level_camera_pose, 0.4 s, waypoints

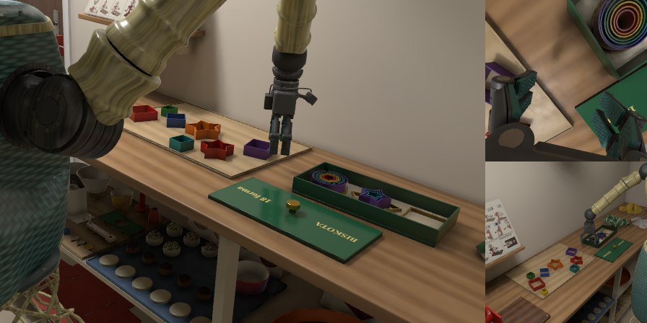R 135 441 1241, 1 100 -1, -5 0 -100, 93. Base. Camera 533, 3 37 93, 100 -9 0
R534610560501600499495500400093 B500500500

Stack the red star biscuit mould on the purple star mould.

R499613583500600500495500400093
